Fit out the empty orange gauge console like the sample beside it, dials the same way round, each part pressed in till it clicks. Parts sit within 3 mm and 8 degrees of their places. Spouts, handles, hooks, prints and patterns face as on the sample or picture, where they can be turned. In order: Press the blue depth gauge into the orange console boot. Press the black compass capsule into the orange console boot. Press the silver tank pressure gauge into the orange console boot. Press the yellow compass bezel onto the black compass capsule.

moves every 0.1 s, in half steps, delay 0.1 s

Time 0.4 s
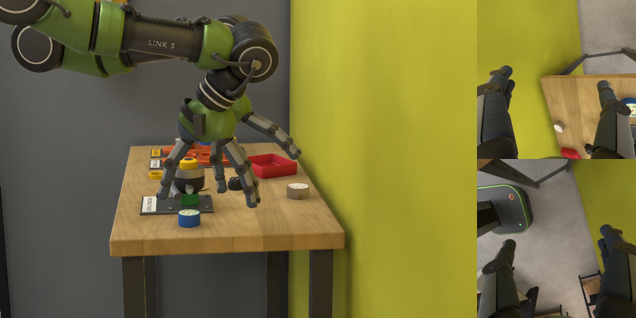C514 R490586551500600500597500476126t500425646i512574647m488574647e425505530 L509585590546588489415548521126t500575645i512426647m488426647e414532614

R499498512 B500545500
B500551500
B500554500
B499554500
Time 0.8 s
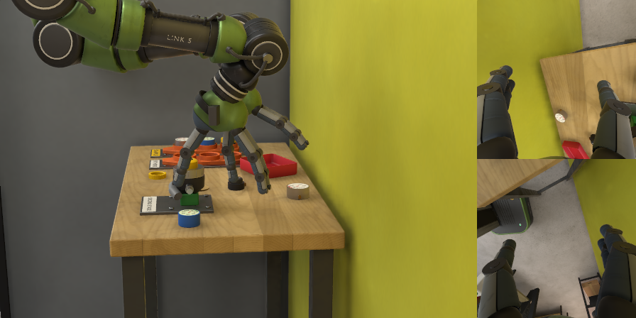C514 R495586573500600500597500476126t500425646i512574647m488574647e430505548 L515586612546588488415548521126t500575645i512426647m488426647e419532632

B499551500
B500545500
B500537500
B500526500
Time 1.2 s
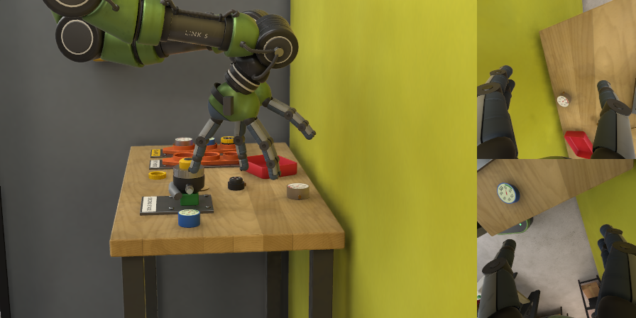C514 R500586594500600500597500476126t500425646i512574647m488574647e435505570 L520586633546588488415548521126t500575645i512426647m488426647e424532654

B500515500
hold
hold
hold
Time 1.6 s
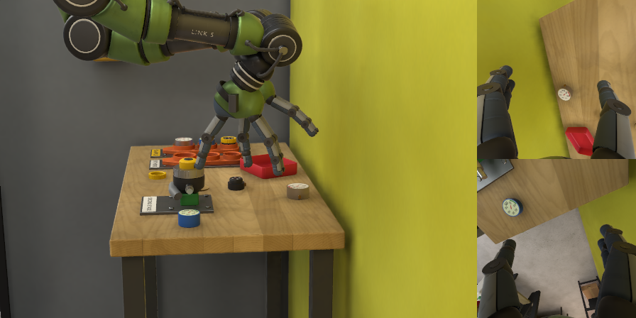C514 R501586599500600500597500476126t500425646i512574647m488574647e437505577 L521586638546588488415548521126t500575645i512426647m488426647e426532661

hold
hold
hold
hold
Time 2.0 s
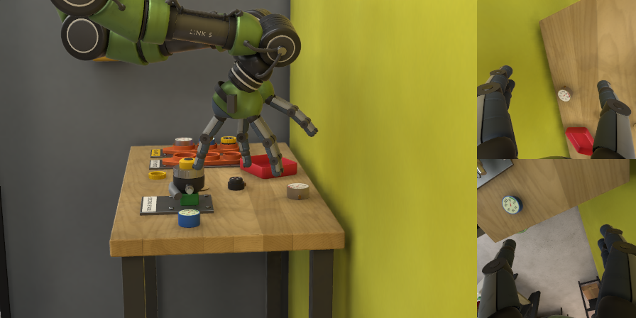C514 R501586598500600500597500476126t500425646i512574647m488574647e437505577 L521586637546588488415548521126t500575645i512426647m488426647e426532661

hold
hold
hold
R505500488500504496500 L486500489497494499500t500492500i500508500m500508500
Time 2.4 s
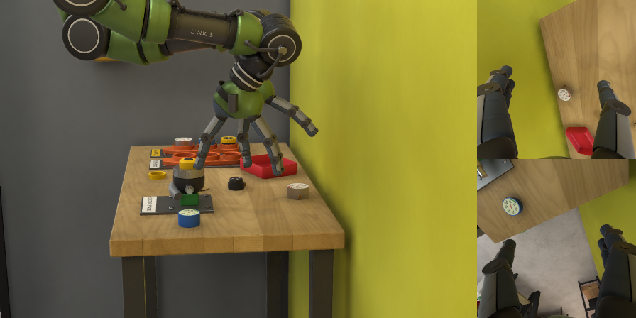C514 R501586599500600500597500476126t500425646i512574647m488574647e437505577 L521586638546588488415548521126t500575645i512426647m488426647e426532661

R515500475501508493500 L473504482494486501500t500488500i500512500m500512500
R523500447501514493500 L452510465488474503500t500488500i500512500m500512500
R524498417502520495500 L433514455483464506500t500489500i500511500m500511500
R522498398500522496500 L417520445481458511500t500489500i500511500m500511500
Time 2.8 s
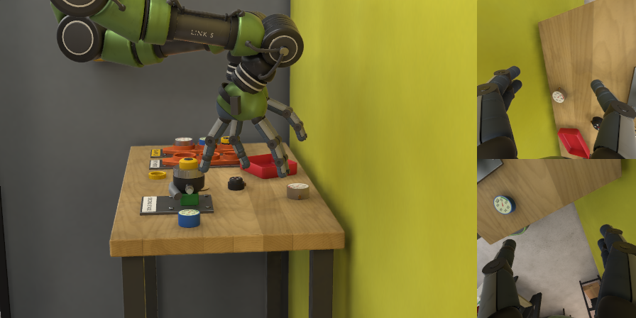C514 R504586594503600500596498471126t500425646i512574647m488574647e437505575 L517587634547588489413548512108t500563646i512438647m488438647e423533661

R522498394499522494500 L408524443481456516500t500489500i500511500m500511500
R516498410499520494500 L402526445484454521500t500489500i500511500m500511500
R511498432500516496500 L400528451485456525500t500489500i500511500m500511500
R505498460 L400532455487458528500t500489500i500511500m500511500
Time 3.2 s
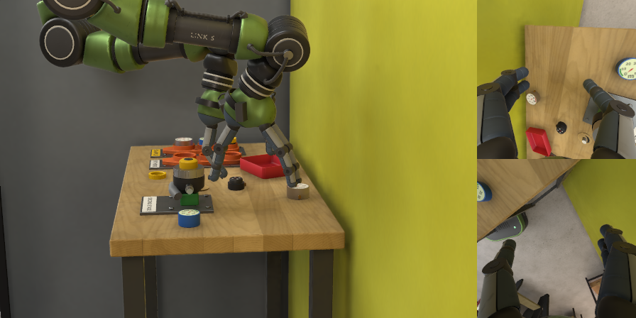C514 R508586578505600500592495460126t500425646i512574647m488574647e438506567 L502591626541591491409540485082t500550646i512451647m488451647e415535662

L401536461491458531500t500489500i500511500m500511500
L406540466494460534500t500495500i500504500m500504500
L414542470498462537500i500502500m500502500
R497498499 L426546476501466539500t500494499i500504499m500504499
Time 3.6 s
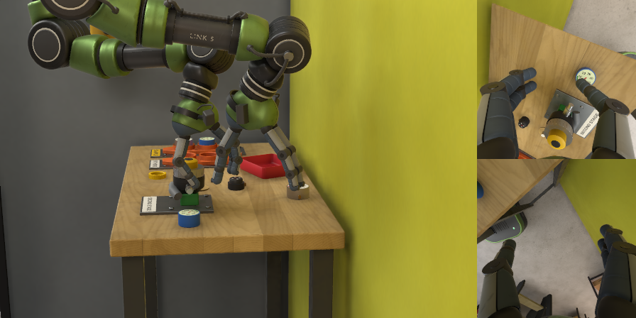C514 R509586575506600500590495457126t500425646i512574647m488574647e438506565 L487597619527596495410523463062t500540646i512461647m488461647e408536663

L440546482504468540500t500486497i500511498m500511498
L460542491506472535500t500496500i500503500m500503500
L476532496505478529500t500503500i500499500m500499500
Lt500507501i500496501m500496501
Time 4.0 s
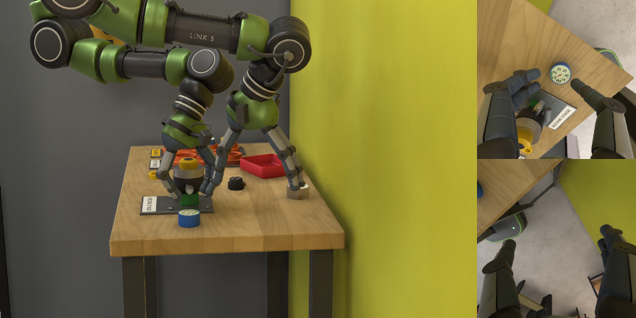C514 R509586575506600500590494457126t500425646i512574647m488574647e438506565 L478604617507600500415506448048t500532645i512467646m488467646e410536662

L493508499
L496502500
hold
hold
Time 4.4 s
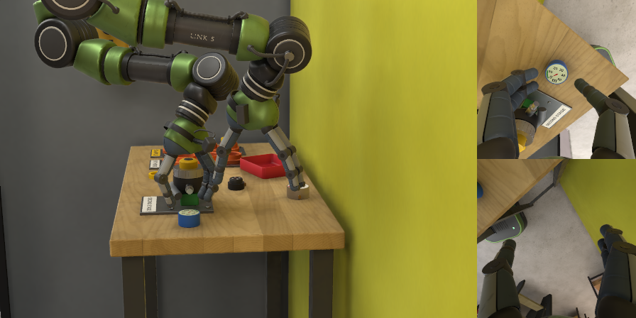C514 R509586575506600500590495457126t500425646i512574647m488574647e438506565 L477606617502600501417502444056t500537645i512464647m488464647e412536661

hold
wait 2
R496496500
R494496501
R494496501
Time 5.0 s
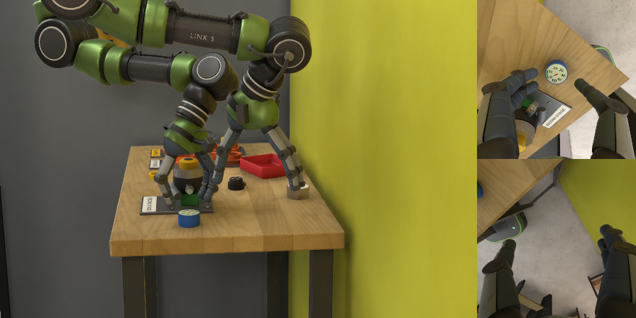C514 R509586575506600500590495457126t500425646i512574647m488574647e438506565 L477606617502600501417502444057t500537645i512464647m488464647e412536661

hold
hold
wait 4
L497516499500498500500t500495500i500505500m500505500
L497532499
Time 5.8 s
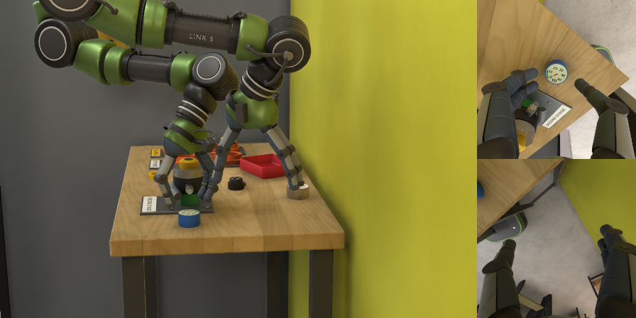C514 R509586575506600500590495457126t500425646i512574647m488574647e437506565 L477606617502600501417502444057t500537645i512464647m488464647e412536661

L497540499t500495500i500505500m500505500
L497536499t500495500i500505500m500505500
L497524499t500495500i500505500m500505500
L497514499t500495500i500505500m500505500
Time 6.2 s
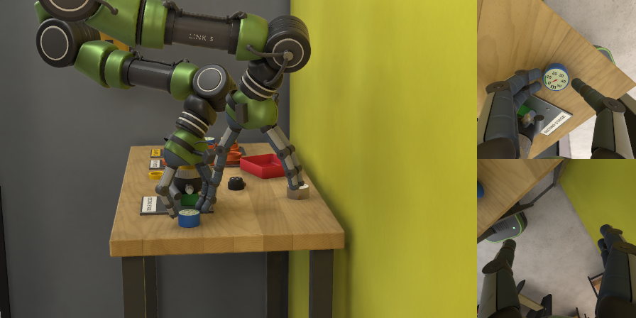C514 R509586575506600500590495457126t500425646i512574647m488574647e437506565 L477612617501600501417502444046t500532645i512469647m488469647e413535660

Lt500495500i500505500m500505500
L498502501t500495500i500505500m500505500
Lt500499500i500501500m500501500
Lt500491497i500507498m500507498
Lt500481493i500514495m500514495
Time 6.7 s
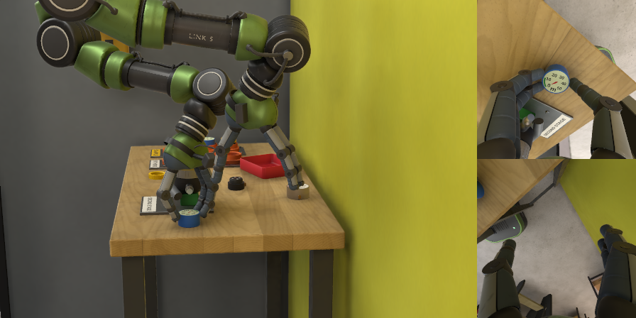C514 R508586575506600500590495457126t500425646i512574647m488574647e437506565 L477613617501600501417502444037t500528646i512473647m488474647e414535660

Lt500475490i500519493m500519493
L498494501t500477491i500519494
L498470501500496500500t500477491i500520494m500519494
L498438505500492500500
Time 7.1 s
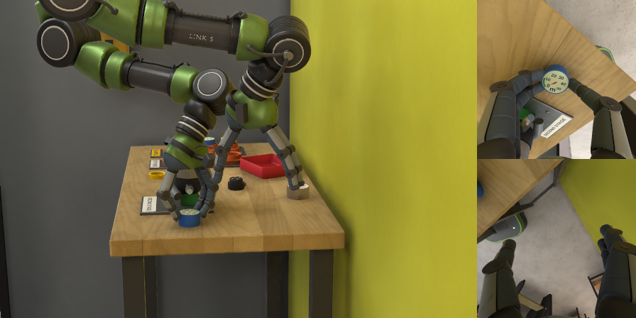C514 R509586575506600500590495457126t500425646i512574647m488574647e437506565 L477613617501600501417502444034t500525644i512474646m488475646e414535660

L499402516500482500500
L498378532500472500500
L499370552499466498500
L499374572497460495500
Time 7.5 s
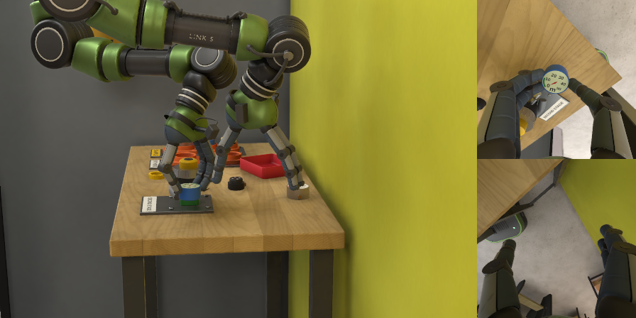C514 R509586575506600500590495457126t500425646i512574647m488574647e437506565 L477598620502600501424502435034t500525644i512474646m488475646e410536662

L499388589495456489500
L499404603493452486500
L500420618492452484500
L500434629492450484500
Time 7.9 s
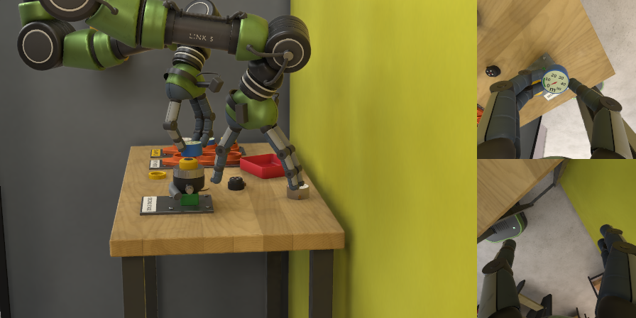C514 R509586575506600500590495457126t500425646i512574647m488574647e437506565 L477581634507600499441503419034t500525644i512474646m488475646e401538667

L501448640495452485500
L502460646497452486500
L501474648501454488500
L502486650502454490500
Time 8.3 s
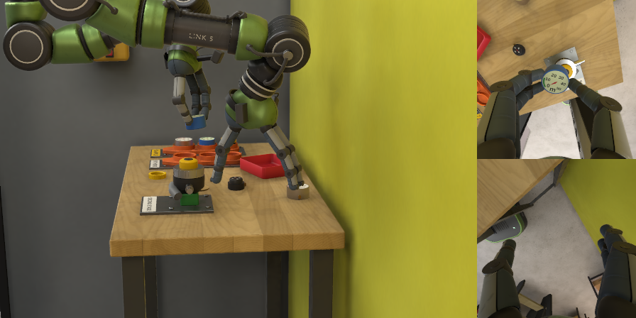C514 R508586575506600500590495457126t500425646i512574647m488574647e437506565 L478573656516599498465504406034t500525644i512474646m488475646e392538669

L503496652503456492500
L504504654504458494500
L505514653505462497500
L505522653507464501500
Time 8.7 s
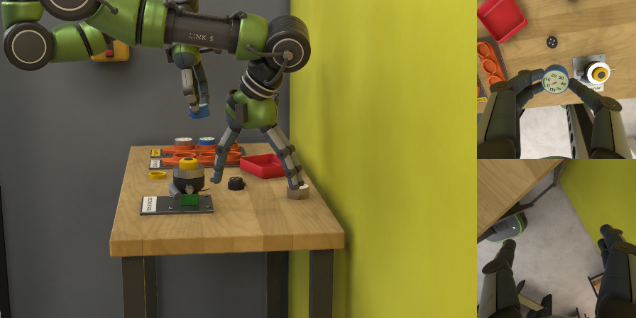C514 R509586575506600500590495457126t500425646i512574647m488574647e437506565 L479572680520598503489505401034t500525644i512474646m488475646e390538668

L505532651506466504500
L505538651503468507500
L506546649502472513500
L506552646499474516500
